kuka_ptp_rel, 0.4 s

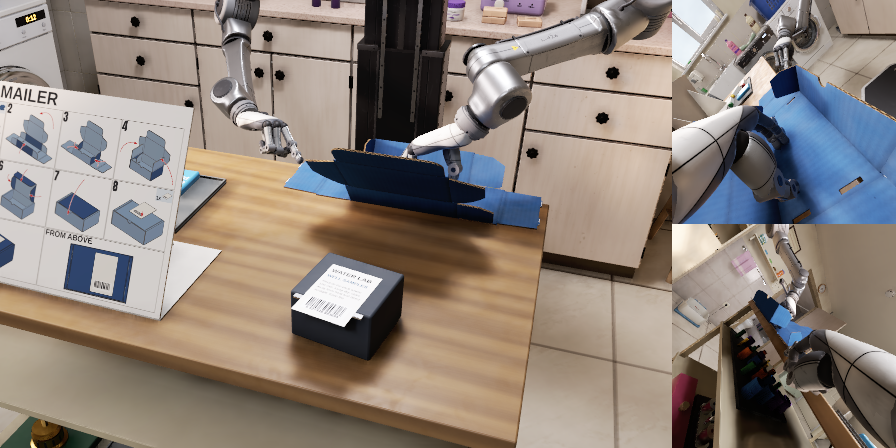R joints -15 33 -33 92 -41 26 35, 415 -160 761, 55 37 -75, 30 75 59, 0, tips 28 87 98, 25 116 133, 5 43 69, -10 43 72. L joints 36 54 -62 106 81 -44 -50, 538 185 819, 13 -2 -99, 3 100 -2, 56, tips 13 -15 134, 26 -87 135, 7 -87 135, -11 -43 71. Torso joints 822. Base. Camera 1655 338 1410, -82 -24 -51, -29 96 1

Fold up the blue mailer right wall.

R: PTP_REL {A1 3.93, A2 -0.88, A3 -3.01, A4 -1.39, A5 -0.65, A6 -1.93, A7 1.64}
L: GRIP(61.1)
L: SET_index({index_x 0.4, index_y 0.9, index_z 0.3})
